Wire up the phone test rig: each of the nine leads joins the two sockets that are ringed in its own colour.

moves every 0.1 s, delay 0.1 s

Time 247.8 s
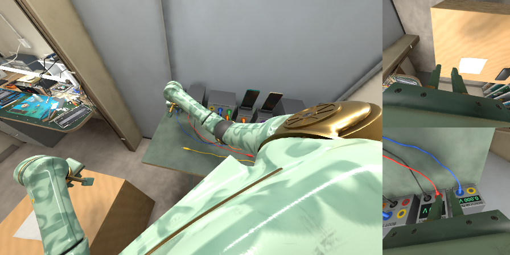C552 R486637389507591540402500518021e534596319 L386632285462591515464500407026e438609218 E460552

B517522568
B516522567
B514520561
B511515547
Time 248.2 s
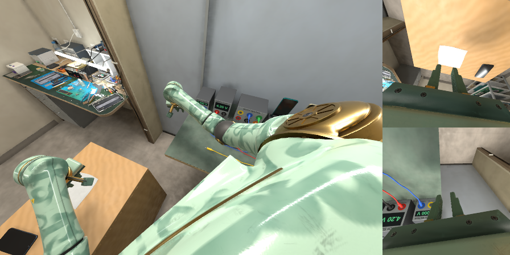C552 R486637389507591540402500518021e535596319 L386632285462591515464500407026e439609218 E460552

B508510531
B504505515
hold
hold
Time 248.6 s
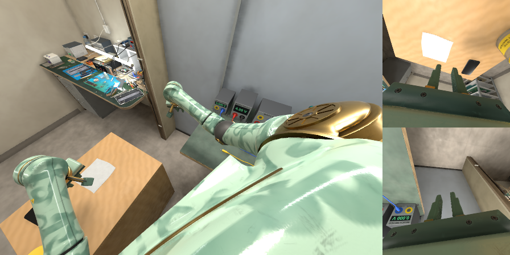C552 R486637389508591540402501518021e536596319 L386632285462591515464500407026e440609219 E460552

hold
hold
hold
R512500492500504500500
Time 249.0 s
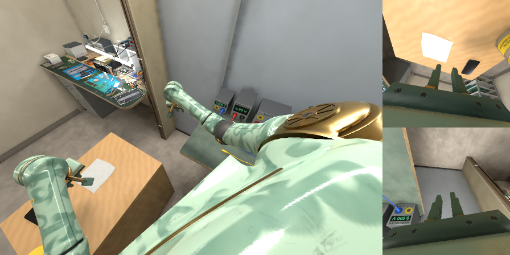C552 R486637389507591540402500518021e535596319 L386632285462591515464500407026e439609219 E460552

R526499484500509500500
R539500475500513500500
R546500471500516500500
R550501468500518500500
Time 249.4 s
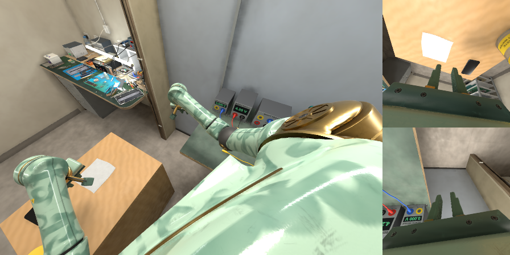C552 R495637383512591539404500528021e540601314 L386632285462591515464500407026e439609219 E460552

R550500468500518500500e519518466
R550500468499518499500e516516465
R551500468499519499500e513514464
R551501468500519499500
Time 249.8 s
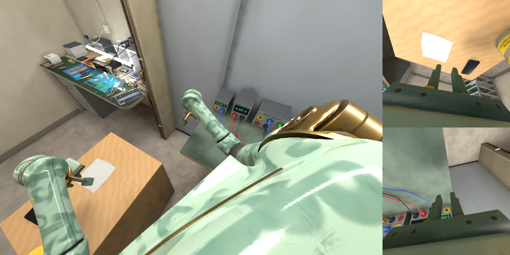C552 R516637370521591535414499551021e549610299 L386632285462591515464500407026e439609219 E460552

R551501468500518500500
R550500468499518500500
R550500468499519500500e508505465
R550501467500519499500e511503467
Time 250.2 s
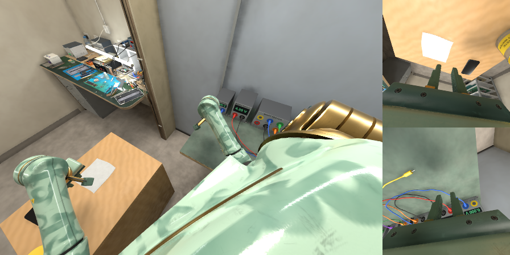C552 R537637357529591528431499572021e553614284 L386632285462591515464500407026e439609219 E460552

R551501468500518499500e510502467
R551501468499518499500e508500468
R550500467499518500500e508498470
R550500467500518500500e508498472
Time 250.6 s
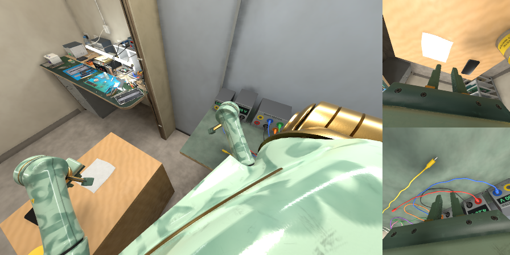C552 R558637344536591520452500588021e558615270 L386632285462591515464500407026e439609219 E460552

R550501467500519500500e508497473
R549501468499518500500e508496477
R550500468499518500500e509494478
R550500468500518500500e509494480
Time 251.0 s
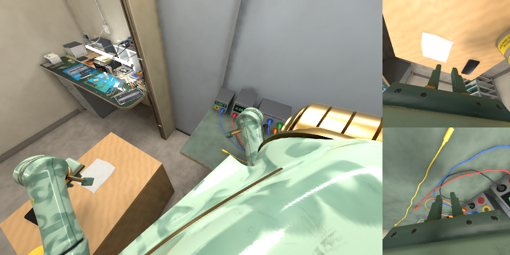C552 R579637330539592510476500597021e562613258 L386632285462591515464500407026e439609219 E460552

R549500467500519500500e509494482
R548501468500518500500e510495485
R549501468499518499500e511494487
R548500468499518499500e511493489
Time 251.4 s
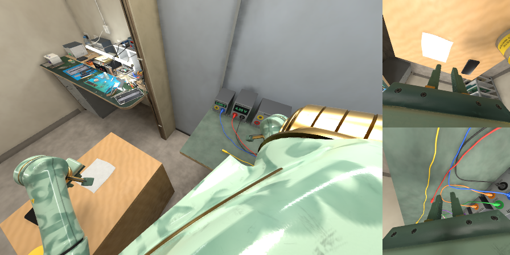C552 R600637316540592499502500600021e566611251 L386632285462591515464500407026e439609219 E460552

R548500469500518500500e513493491
R546504470500518500500e514494493
R544509471500518500500e514494494
R534520477500519500500e511495497
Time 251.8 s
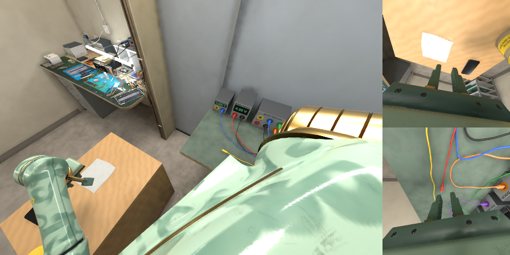C552 R620638303538592488529500596021e571608247 L386632285462591515464500407026e439609219 E460552

R522531485500518500500e506498501
R510538492499516499500e502501504
R502538498499513499500e499502506
R499527500500508499500
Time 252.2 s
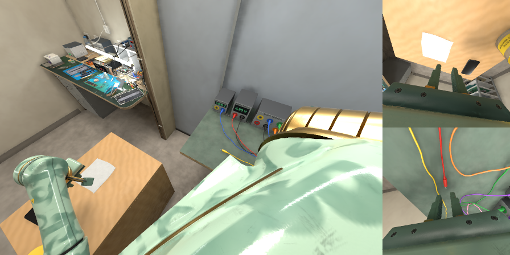C552 R630649295534592479552500585021e574607247 L386632285462591515464500407026e439609219 E460552

R498513501
hold
hold
R500500500
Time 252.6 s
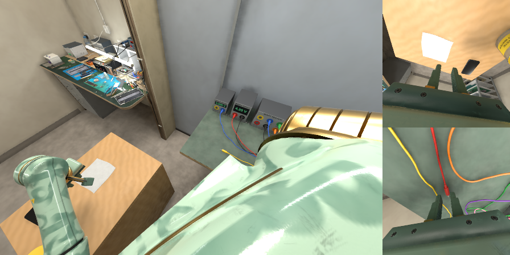C552 R630657295533591476558500581021e574607248 L386632285462591515464500407026e439609219 E460552

hold
hold
hold
R503508500
R506517499500501500500
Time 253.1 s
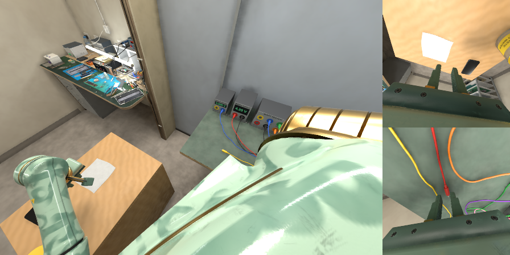C552 R630657295533591476558500581021e574607248 L386632285462591515464500407026e439609219 E460552

R505518499
R502513499
R500507499
hold
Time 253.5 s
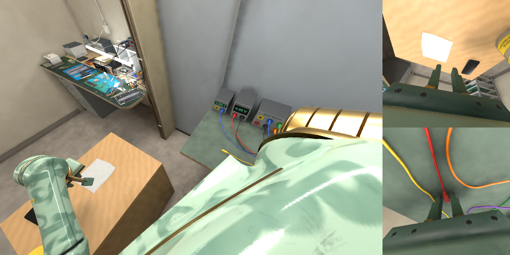C552 R632664295533591476559500581021e576607248 L386632285462591515464500407026e439609219 E460552

hold
R500502499500501501497
hold
hold
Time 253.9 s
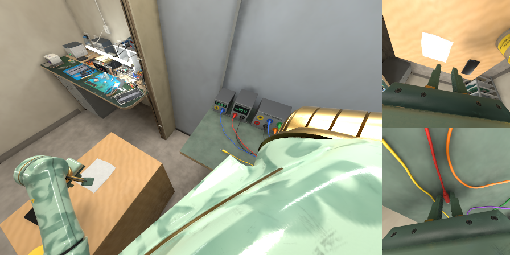C552 R632664295533591476559500581018e576607248 L386632285462591515464500407026e439609219 E460552

R501502500500500500482
hold
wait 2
R501495501500498500500
R501483501500496500500
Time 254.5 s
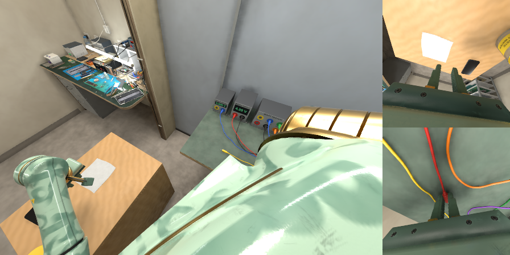C552 R632664295533591476559500581010e576607249 L386632285462591515464500407026e439609219 E460552

R500468500500493500500e502497491
R500456500500490500500e503496491
R498453505500487500500e503497495
R494458514500484500500
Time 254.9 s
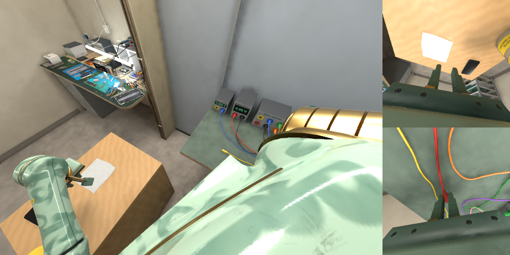C552 R632652295535591479551500586010e576606245 L386632285462591515464500407026e439609219 E460552

R490468523500481499500
R487479529500480499500
R485489532500480500500
R484495534500480500500e511498510
